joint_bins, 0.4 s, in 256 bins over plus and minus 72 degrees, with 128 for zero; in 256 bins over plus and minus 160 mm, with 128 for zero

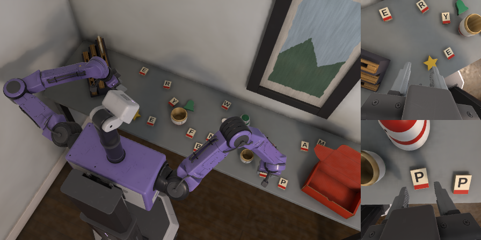R joints 136 21 -43 104 54 -40 -80, 380 -558 46, 12 2 -99, 15 -99 0, 55. L joints 121 80 66 131 -62 -80 38, 443 229 198, 31 -28 -91, -59 -81 5, 42. Torso joints 676. Base. Camera -309 -397 1595, 44 18 -88, 41 -91 2

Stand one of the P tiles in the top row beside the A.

126 130 130 127 128 130 127 149 128 128 128 128 128 128 128 114 128 128 128 128
